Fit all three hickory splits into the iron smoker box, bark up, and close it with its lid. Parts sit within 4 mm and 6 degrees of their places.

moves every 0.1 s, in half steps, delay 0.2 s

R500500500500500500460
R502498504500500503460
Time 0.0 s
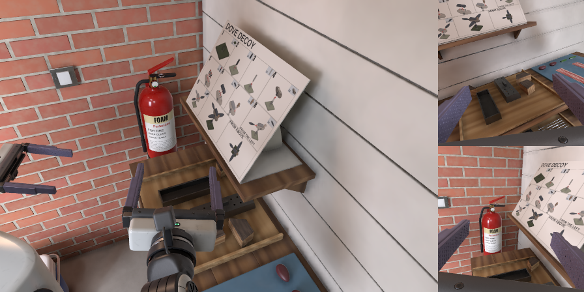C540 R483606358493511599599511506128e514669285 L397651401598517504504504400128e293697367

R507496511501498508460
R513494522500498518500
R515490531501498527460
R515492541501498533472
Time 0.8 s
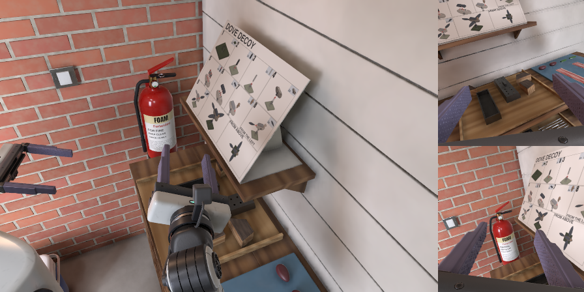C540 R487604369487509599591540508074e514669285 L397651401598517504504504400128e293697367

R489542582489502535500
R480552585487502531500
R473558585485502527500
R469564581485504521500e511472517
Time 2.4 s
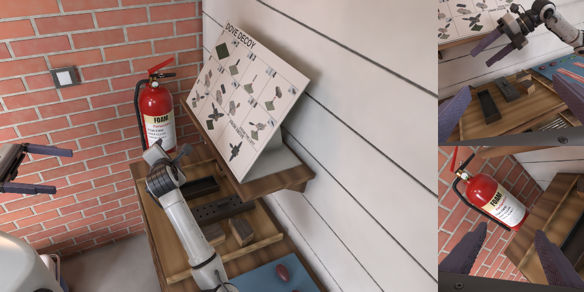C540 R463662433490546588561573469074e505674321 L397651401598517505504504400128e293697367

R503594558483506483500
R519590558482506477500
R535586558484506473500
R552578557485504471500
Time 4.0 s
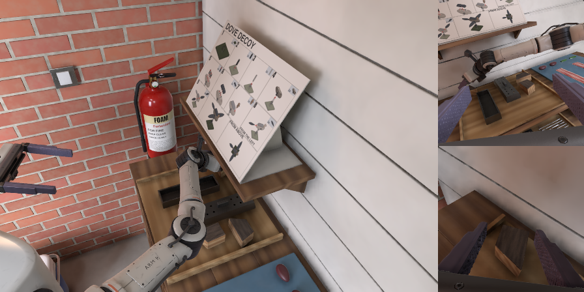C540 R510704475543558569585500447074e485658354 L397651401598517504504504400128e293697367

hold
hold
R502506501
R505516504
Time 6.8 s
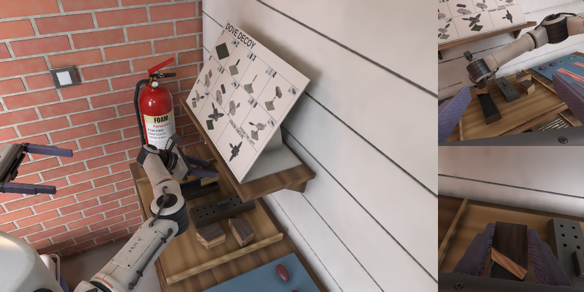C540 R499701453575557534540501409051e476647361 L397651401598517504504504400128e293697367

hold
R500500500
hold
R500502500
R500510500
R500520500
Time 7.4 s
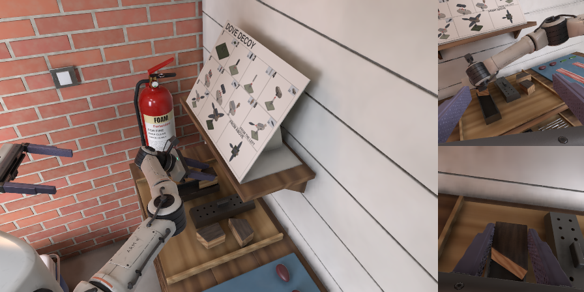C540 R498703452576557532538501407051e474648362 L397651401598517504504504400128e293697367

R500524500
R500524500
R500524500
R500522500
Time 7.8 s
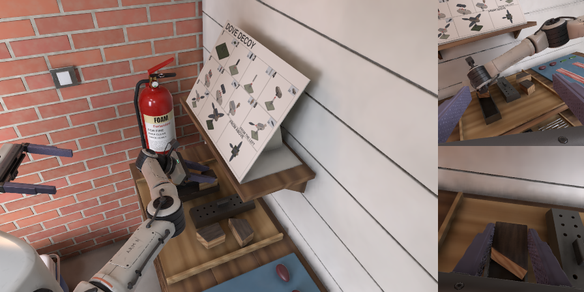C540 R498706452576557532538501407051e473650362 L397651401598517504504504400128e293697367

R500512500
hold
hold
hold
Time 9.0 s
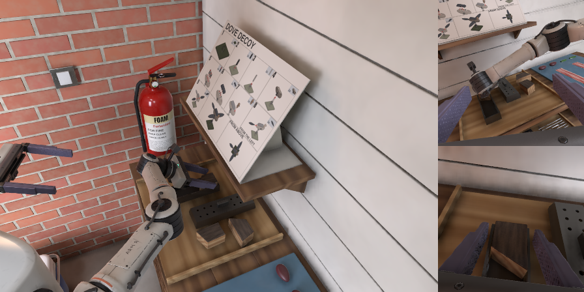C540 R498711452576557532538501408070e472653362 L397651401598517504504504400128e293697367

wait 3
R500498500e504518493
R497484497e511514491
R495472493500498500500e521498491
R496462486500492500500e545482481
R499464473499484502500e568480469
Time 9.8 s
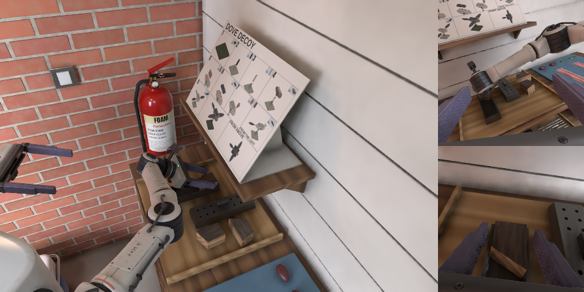C540 R498710451576557532538501408070e473655361 L397651401598517504504504400128e293697367

R508476460499476502500e589486447
R513492451499468502500
R514500446499466502500
R514502443499464502500
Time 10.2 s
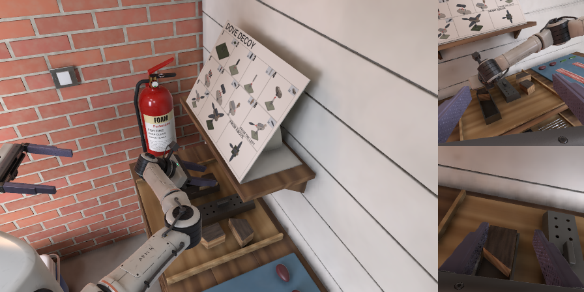C540 R498702446571557540549501413070e487651354 L397651401598517504504504400128e293697367

R515502442497464500500
R516504443497464500500
R517504446499464502500
R515502448499462502500
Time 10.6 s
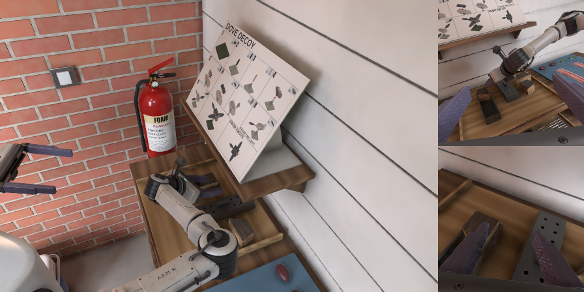C540 R501702434558558558570501429070e506649335 L397651401598517504504504400128e293697367

R517502449500462500500
R520502451500464500500
R522504456500464500500
R522502458500464500500
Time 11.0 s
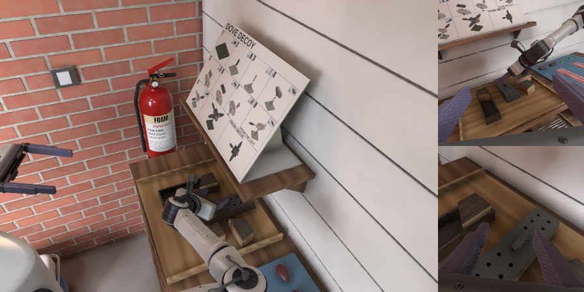C540 R505702422539558571587501451070e517647312 L397651401598517504504504400128e293697367

R524502460501464498500
R525502464503462500500
R523502470503466500500
R520502473503470500500
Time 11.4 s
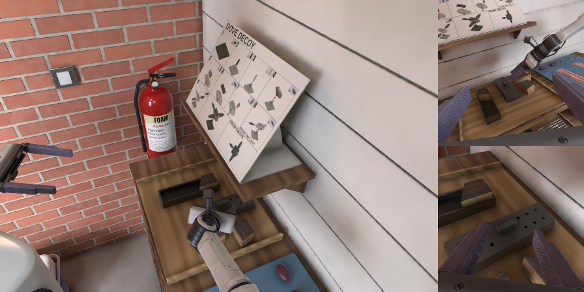C540 R509703412519558579597500477070e520643291 L397651401598517504504504400128e293697367

R517504477502474501500
R516502484502478501500
R516498490503484500500
R515500489501486498500
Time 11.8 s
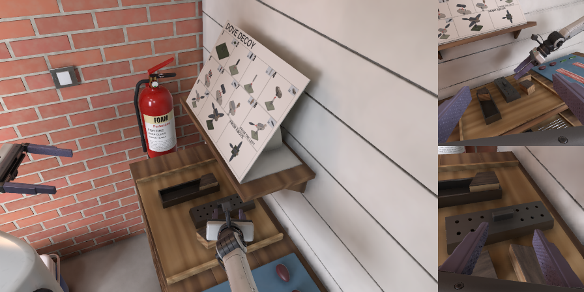C540 R514704406500556583600501500070e519640280 L397651401598517504504504400128e293697367

R513502488501484498500
R515502489503482500500
R516502487503480500500
R516500487504478501500
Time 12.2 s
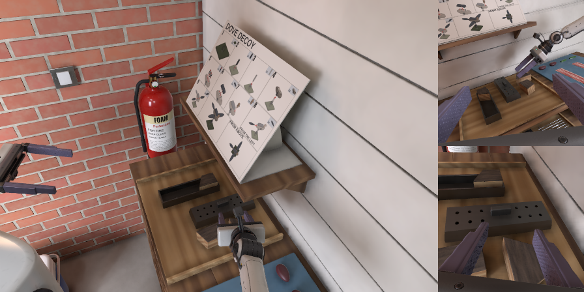C540 R518704404490555583599500511070e519640278 L397651401598517504504504400128e293697367

R517498486504476501500
R521500484504472501500
R523500485506472500500
R519500490504480501500
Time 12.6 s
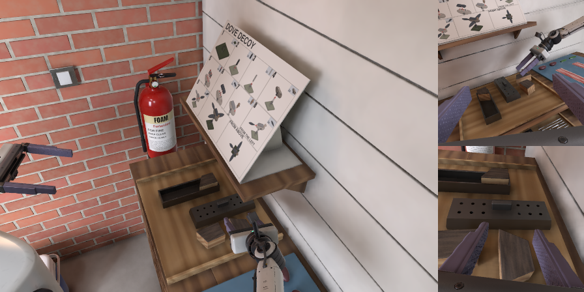C540 R522704401477553582596501527070e519641278 L397651401598517504504504400128e293697367

R511500493503488500500
hold
R500500500500498500500
hold
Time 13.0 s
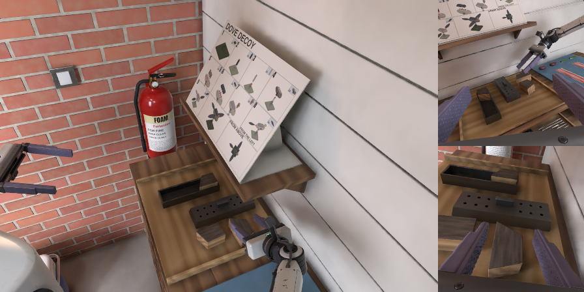C540 R526704398464550579591500542070e520643282 L397651401598517504504504400128e293697367

hold
R497508503
R495518506
R494530510
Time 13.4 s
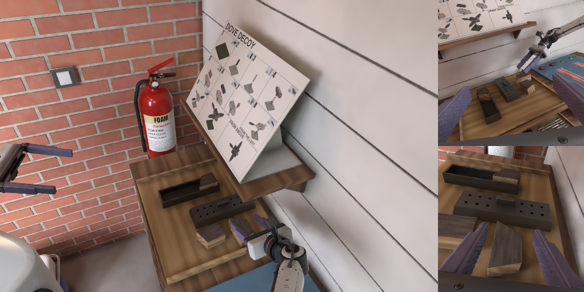C540 R526704398463550578590500543070e520643282 L397651401598517504504504400128e293697367

R494536513
R494530510
R498520506500500500473
R497510503
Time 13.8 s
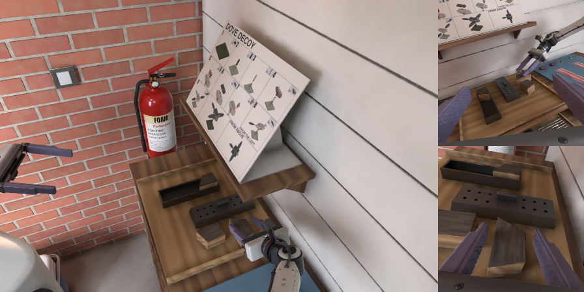C540 R524709400463550578590500543070e520645285 L397651401598517504504504400128e293697367

R499506502
hold
hold
hold
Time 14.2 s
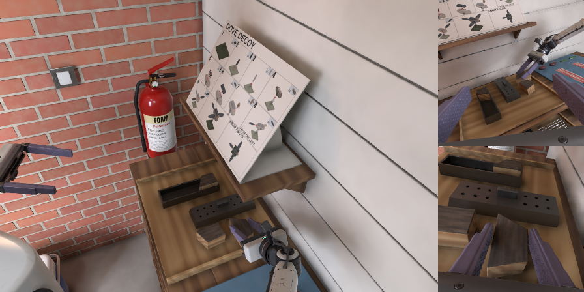C540 R524712401463550578590500543051e520646287 L397651401598517504504504400128e293697367

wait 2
Re498512493
hold
R500502500e496516492
Re497518495
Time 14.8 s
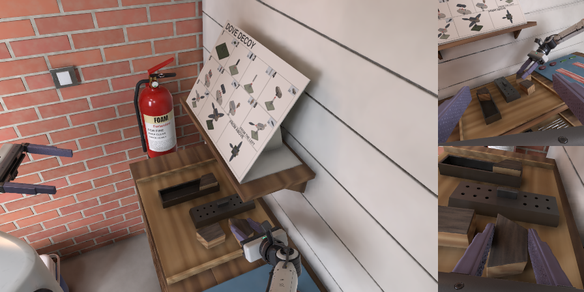C540 R524712401463550578590500543051e520647287 L397651401598517504504504400128e293697367

hold
Re497518495
R500492500
R500476500
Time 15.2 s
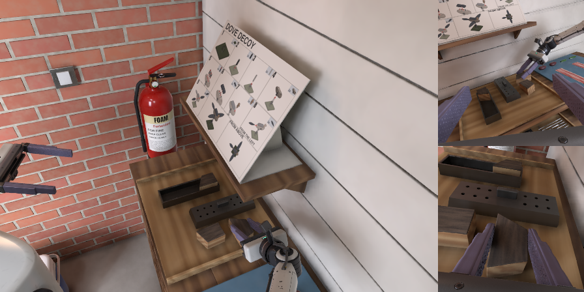C540 R524712401463550578590500543051e519650286 L397651401598517504504504400128e293697367

R500452506500504500500
R498440512500510500500
R496444523502518501500
R494460535502526501500
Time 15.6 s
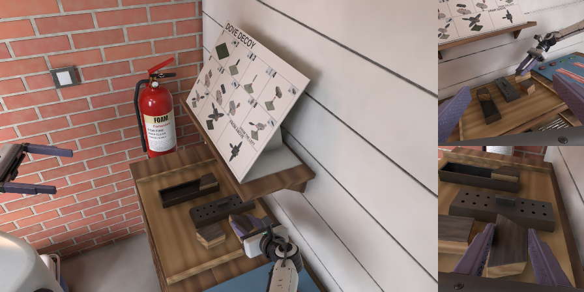C540 R524706402465551579591500541051e519650283 L397651401598517504504504400128e293697367

R493478539500530500500
R495488537500532500500
R493494536502530501500
R494496532502526501500
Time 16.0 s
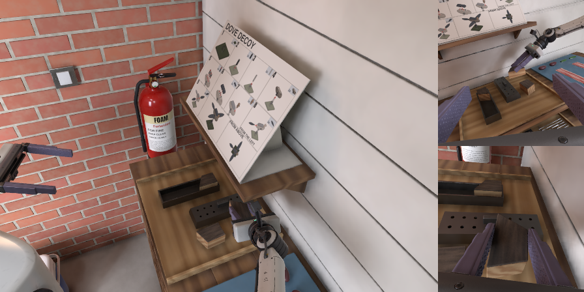C540 R523699409481551584598500522051e519646281 L397651401598517504504504400128e293697367

R495498527500522500500
R495498525500518500500
R493498523499518502500
R492498525499522502500
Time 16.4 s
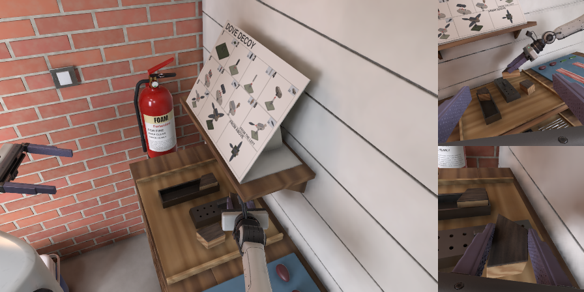C540 R522698416497550587600500504051e520645284 L397651401598517504504504400128e293697367

R491498529500526500500
R491498532503528500500
R486496535502532501500
R479496537500538500500
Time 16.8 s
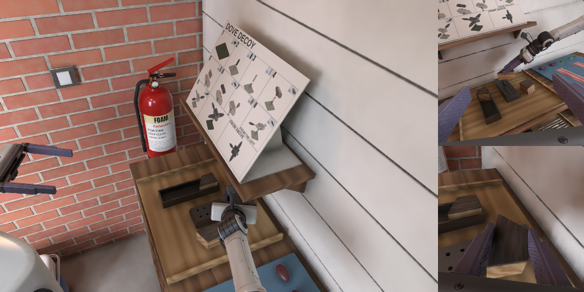C540 R520698422511551586599500487051e520648290 L397651401598517504504504400128e293697367

R473496538500540500500e484536581
R468496535503538500500e476532590
R462496533502536501500e473516595
R458498528500536500500e469486605
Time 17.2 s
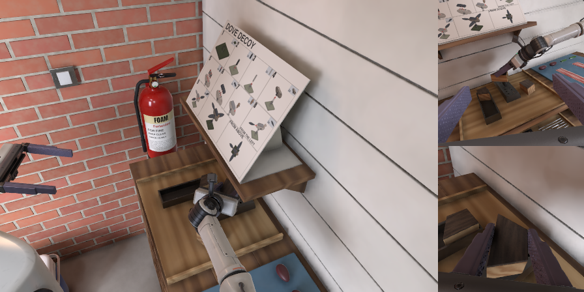C540 R514697430534550579592500460051e517656303 L397651401598517505504504400128e293697368

R454496527500536500500e461478608
R450496526500538500500e447486610
R442498525499538502500e433488611
R440498525500538500500e421480609
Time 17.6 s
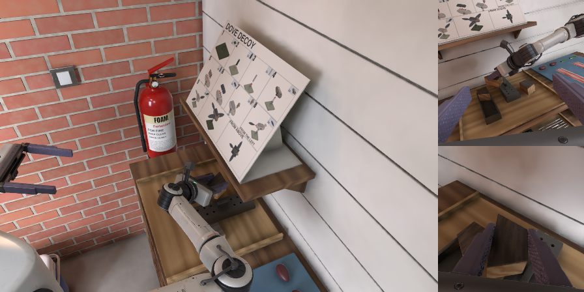C540 R505697436554550567577501437051e511655325 L397651401598517505504504400128e293697367

R440496525500538500500e411472603
R441496523500536500500e400472594
R446496520500532500500e404478573
R453500518500526500500e410484557
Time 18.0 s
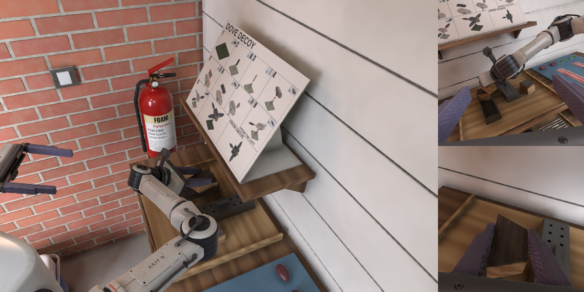C540 R492696442572550549556501417051e494651349 L397651401598517505504504400128e293697368

R467506511500518500500e432492537
R482514506500510500500e462494517
R493514502
hold
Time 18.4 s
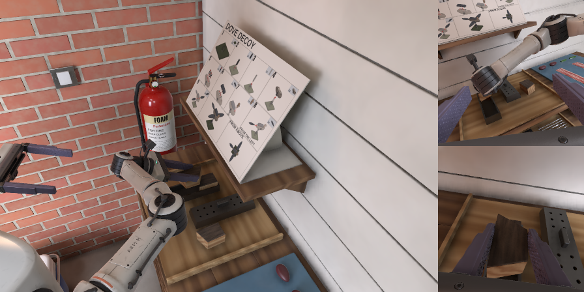C540 R483697445579550535540500408051e474648362 L397651401598517504504504400128e293697367

R500500500
hold
hold
R500506500
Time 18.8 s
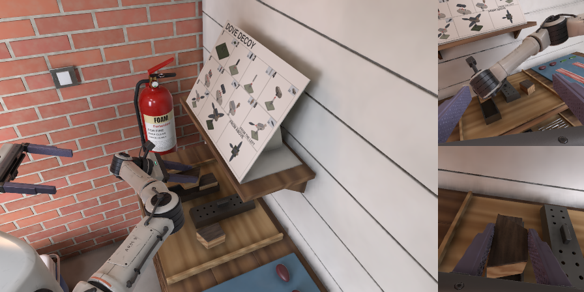C540 R483698445580550534539501408051e472648363 L397651401598517504504504400128e293697368

R500516500e497500500
R500522500e492502504
R500522500e492500504
R500524500e492500504
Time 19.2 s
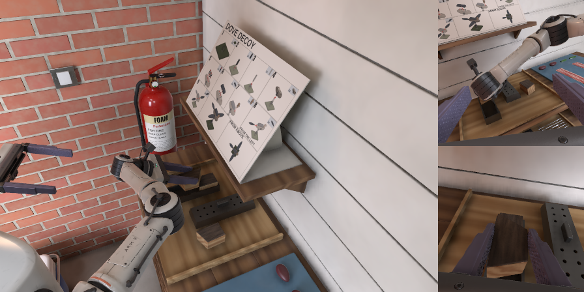C540 R483701445580550535540500408051e472648363 L397651401598517504504504400128e293697368

R500522500e492502504
R498522499e492502504
R498524499e492504504
R500522500
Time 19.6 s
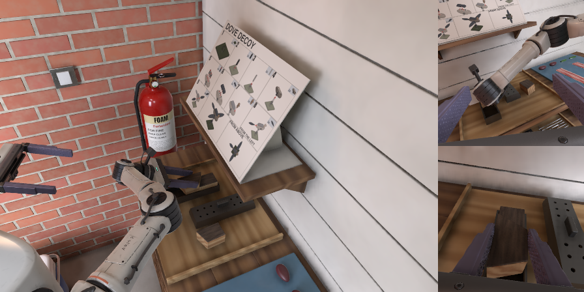C540 R483706445580550534539500408051e470648363 L397651401598517504504504400128e293696367

R500520500
R500512500
hold
hold
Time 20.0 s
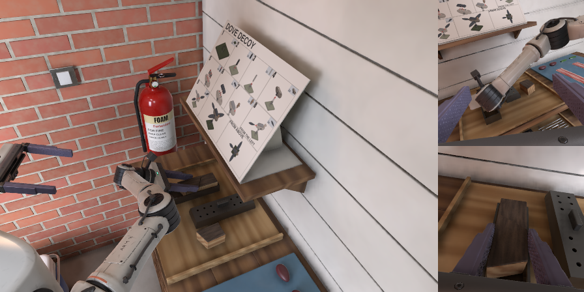C540 R483710445580550534540500408051e469650364 L397651401598517504504504400128e293697367

R500500500500500500519
hold
hold
hold
hold
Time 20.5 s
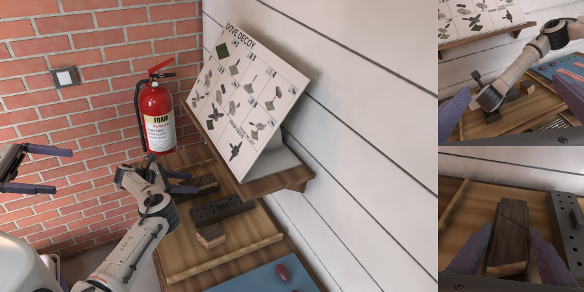C540 R483711445580550535540500408070e469650364 L397651401598517504504504400128e293697367

hold
R497484497
R495466490
R498460475500500503500
R506466455499500504500e548456483
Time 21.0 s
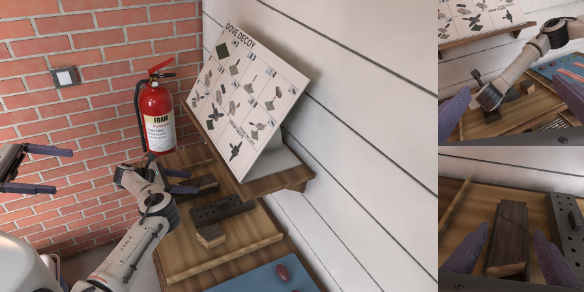C540 R483708445580550535540501408070e469649364 L397651401598517504504504400128e293697367

R521480431496498507500e570450470
R532496409495496509500e586462454
R538504399495496509500
R538504396494498508500
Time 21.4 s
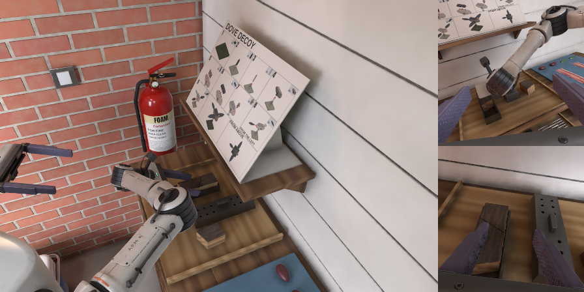C540 R485702433577553536541501409070e480641360 L397651401598517504504504400128e293697368

R536506395494498508500
R538506396495498509500
R537506400495498509500
R534506411494498508500e551490428
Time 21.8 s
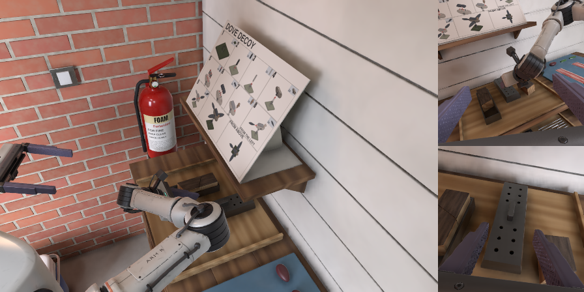C540 R493703411572559536545501410070e498637346 L397651401598517504504504400128e293697368

R524504434e536490444
R515504458497500503500e520496464
R507502480
hold
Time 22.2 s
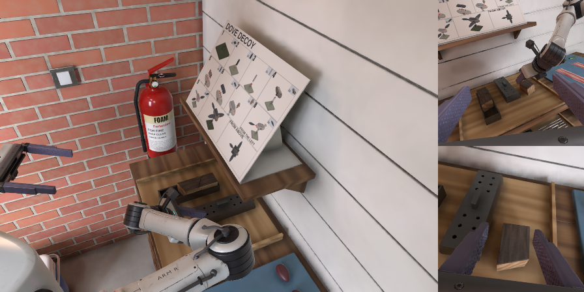C540 R499704394568563536546501411070e510635330 L397651401598517504504504400128e293697368

hold
hold
R504510501
R509522502
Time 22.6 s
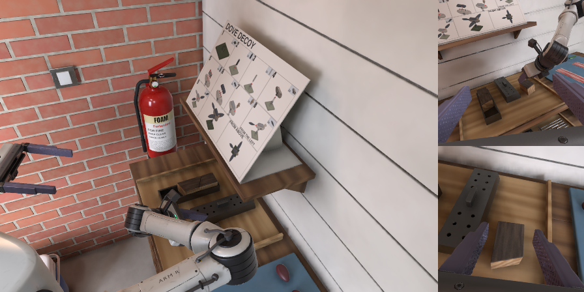C540 R499704392568564536546501411070e511634328 L397651401598517504504504400128e293697368

R512532505
R512536507
R510530506
R507520504500498500473
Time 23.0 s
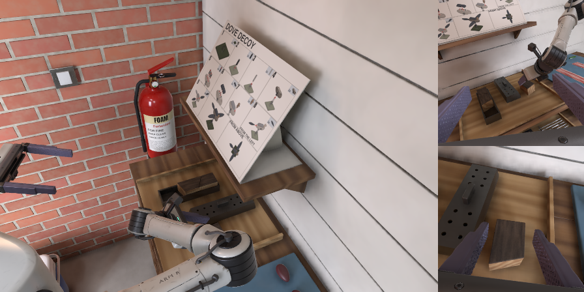C540 R501709393568564535546500411070e511636328 L397651401598517504504504400128e293697368

R503510503
R502506501
hold
hold
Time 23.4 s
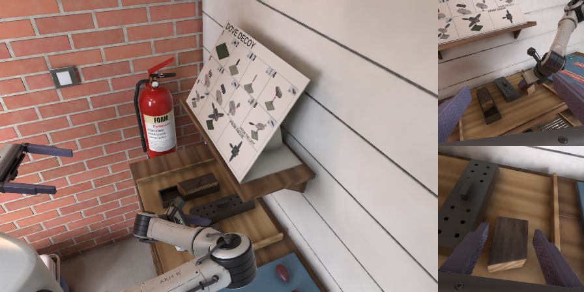C540 R503713394568564536547500412064e511639328 L397651401598517504504504400128e293697368

hold
R501490498500504500500
R503480500500506500500
R506480502500512500500
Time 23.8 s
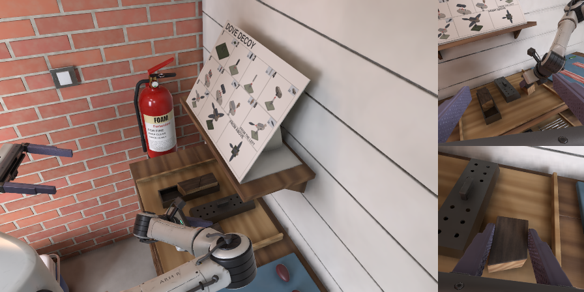C540 R503713394568564536546500411051e511639328 L397651401598517504504504400128e293697368

R512488502500520500500
R516494503500528500500
R519498503500532500500e480500536
R517500501500534500500
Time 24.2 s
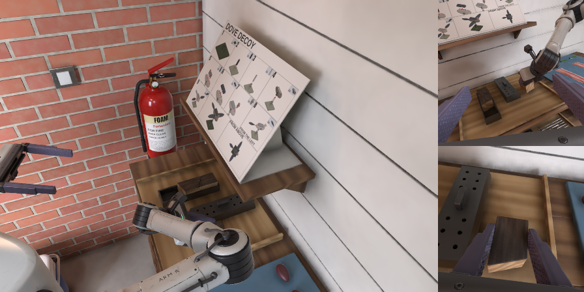C540 R505710394571565527535500406051e510638330 L397651401598517504504504400128e293697368

R517500501501534498500
R519500503501534498500
R519498503500534500500
R520500501500534500500e478496529
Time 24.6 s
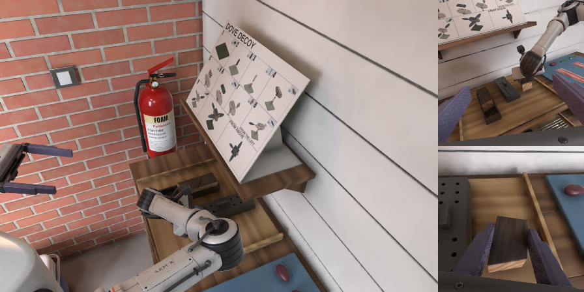C540 R509710395576564508510500400051e506639337 L397651401598517504504504400128e293697367

R520500501501534498500e474490531 Le500500500
R519498503501534498500e475494526
R519498503500532500500e474498528
R519502503500532500500e472496526
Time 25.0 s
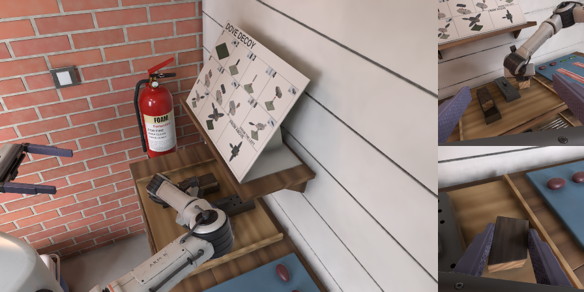C540 R513710395576564487483500401051e500639344 L397651401598517504504504400128e293697368

R517500504500532500500e470504530
R514500502503528500500e478508520
R513506500501522498500
R508512499500514500500
